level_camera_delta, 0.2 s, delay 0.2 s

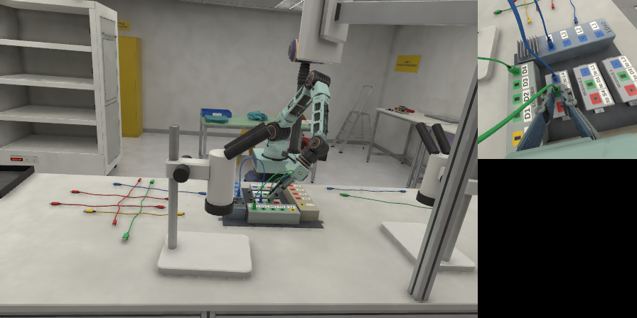R 187 533 1188, -59 80 -5, -9 -1 100, 15. Base. Camera 606, 2 31 95, 100 -8 0

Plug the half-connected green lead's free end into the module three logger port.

R500512500500500500485 B500500500
